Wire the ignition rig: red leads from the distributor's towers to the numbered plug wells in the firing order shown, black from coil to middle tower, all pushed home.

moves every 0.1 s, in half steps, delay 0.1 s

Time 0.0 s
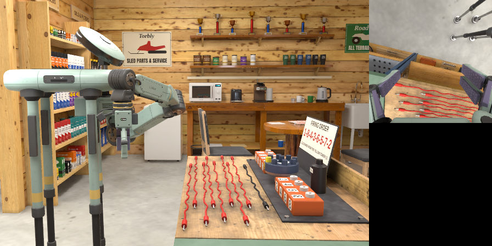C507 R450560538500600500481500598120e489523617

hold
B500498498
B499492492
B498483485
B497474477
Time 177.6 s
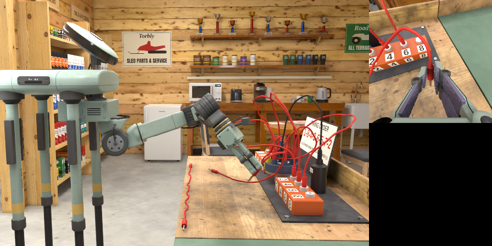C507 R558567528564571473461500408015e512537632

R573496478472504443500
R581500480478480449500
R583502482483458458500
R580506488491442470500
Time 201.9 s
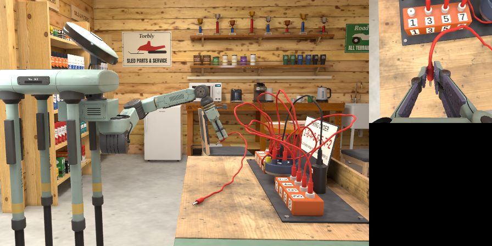C507 R551568692547588494487500401015e435538707

R561492518502466442500
R563492518504476438500
R566492516506484436500
R578494516508498438500
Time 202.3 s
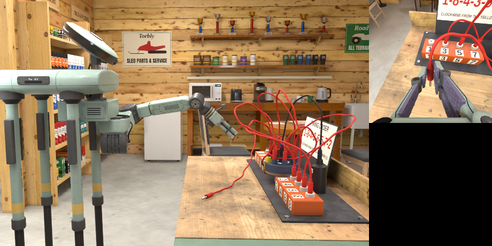C507 R563567696577563509512500401015e429544709

R588494513508508444500
R594502511505520458500
R594508507503526474500
R580510506502526486500
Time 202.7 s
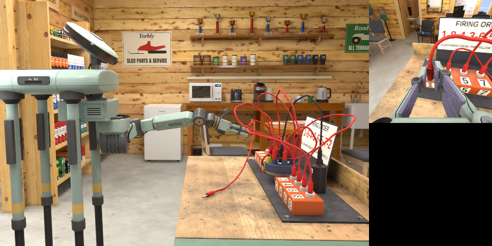C507 R580566699595530507508499400015e434563711

R560510504502520496500e544444491
R544508505502514500500e542440489
R538506503502512502500
R536508501500510502500
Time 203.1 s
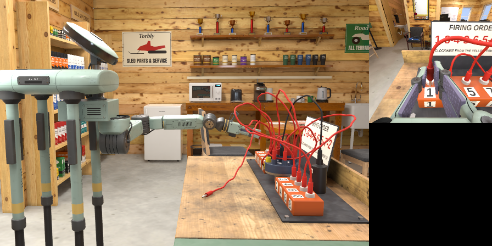C507 R594568700597524493493500400015e444555709

R538510497500510502500
R540516495
R540516495
R526510497
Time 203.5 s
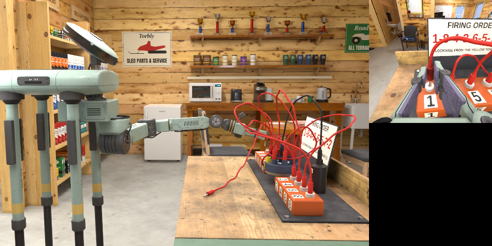C507 R601569700596526487487500401015e453561707

hold
hold
hold
hold
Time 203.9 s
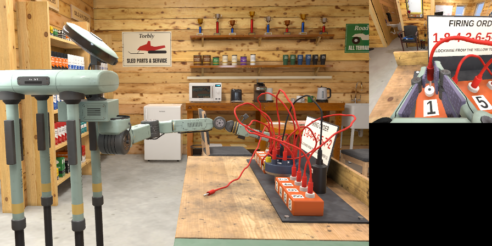C507 R605571700596526487487500401015e456562706

hold
R500506502
R500516506
R500526504
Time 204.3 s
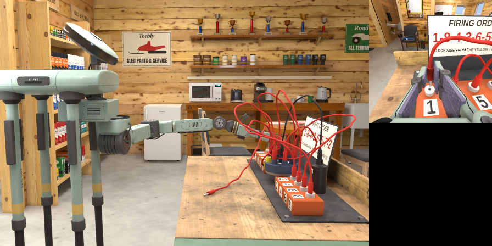C507 R605572700596526487487500401015e456562706

R500528502
R500532500
R500536500
R500540500
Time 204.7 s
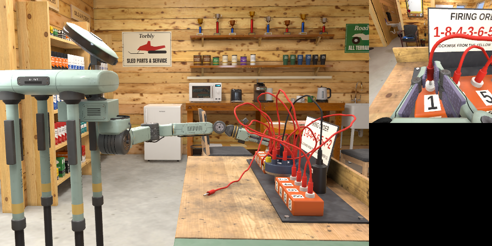C507 R605577700596525487487500401015e456566706

R500550500
R502548500
R502556500
R504558500
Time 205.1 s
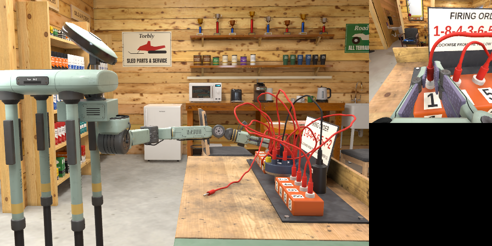C507 R605580700597522487487500401015e456570706

R504544500
R502528500
R502518500
R502506500
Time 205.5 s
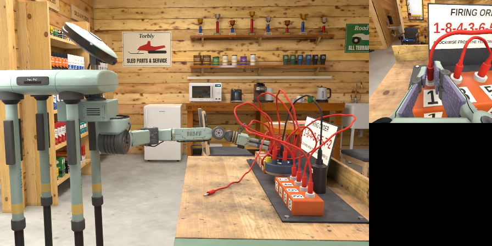C507 R605582700597522487487500401015e456572706

R502496500
R502494500
hold
hold
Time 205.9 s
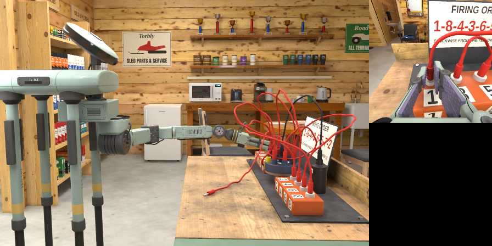C507 R605582700596526487487500401015e456569706

R502494500500500500510
R502494500500500500509
hold
hold
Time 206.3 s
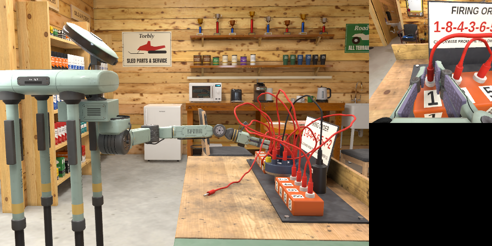C507 R605581700596526487487500401022e456568706

hold
hold
R486496502
R462490505
R438478510
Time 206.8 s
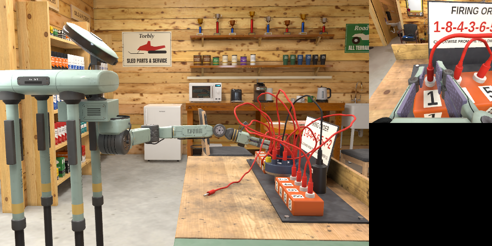C507 R604581700596526487487500401024e455568706

R420464512500498500500
R424460512500494500500
R436464510500488502500
R450470505500486502500
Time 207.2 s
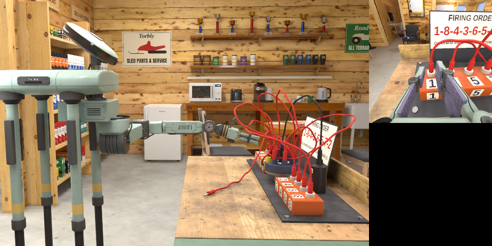C507 R590575703596526489489500401024e441560710

R456470503500484502500
R448466506498480504500
R426456510498470504500
R398456515500460506500e424526502
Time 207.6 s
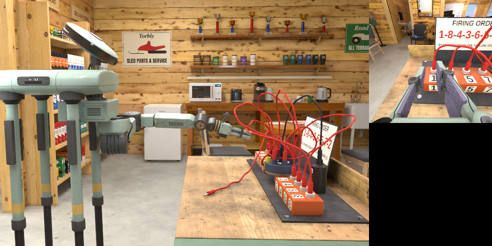C507 R580569704596528501501500400024e431553710

R374470516498452510500e416506496
R360486512496450514500e416488490
R354502504495448518500e422470486
R367512476489452524500e450448485
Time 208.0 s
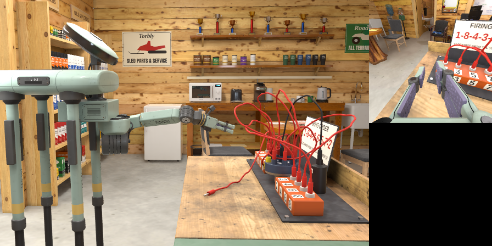C507 R555562707589534530532500405024e414556710

R384516435485454530500e492420486
R407518399477460535500e538404487
R430516378473466539500e578398486
R450514363465472543500e608404483
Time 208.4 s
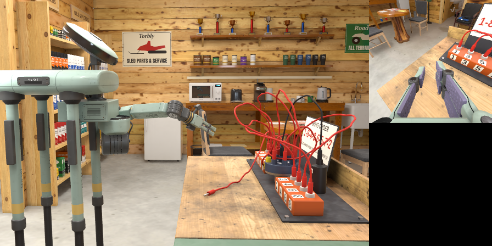C507 R531564696569552551560499420024e410543707

R464514355461478545500
R472512351459484545500e631452478
R478508351457490543500e629474476
R484508346455494543500e625482470
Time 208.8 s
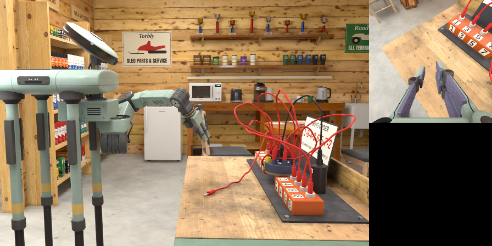C507 R523566668542580544573499431024e432528703

R487506346457496539500e625496466
R489506344461498537500e621502462
R491506346463500533500e611500455
R491506344465498531500e602498447
